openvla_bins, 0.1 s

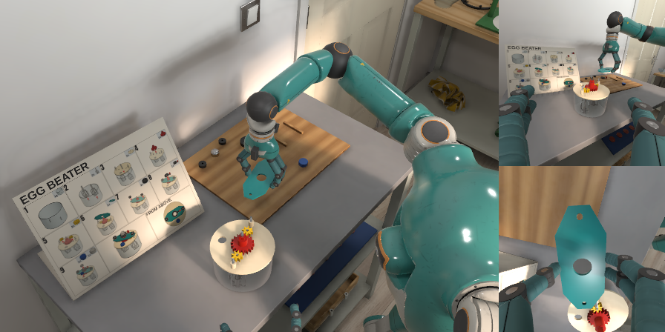R 31 27 1372, 1 70 72, 90 31 -31, 58, tips 0 -37 145, 12 38 147, -12 38 146. L 23 313 1049, -33 -63 71, 94 -23 23, 126, tips 0 75 145, 12 -74 147, -12 -74 147. Base. Camera 1170, 0 -70 -72

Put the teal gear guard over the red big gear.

122 138 114 128 125 124 87 128 128 128 128 128 128 128 128 128 128 128 128 128 128 128 255 128 128 128 128 128 128 128 128 128 128 128 128
